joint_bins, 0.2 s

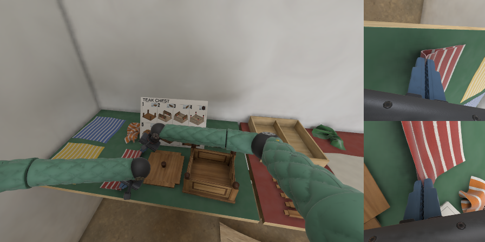R joints 63 22 -85 89 67 -50 86, 807 143 30, 19 54 -82, 28 77 57, 2. L joints 68 43 -102 123 46 -108 64, 586 222 30, 20 53 -82, 27 78 57, 2. Torso joints 750. Camera 152 -9 723, 79 -10 -60, -13 -99 0

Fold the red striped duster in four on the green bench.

127 130 128 130 128 129 128 3 131 125 123 128 131 129 132 3 127
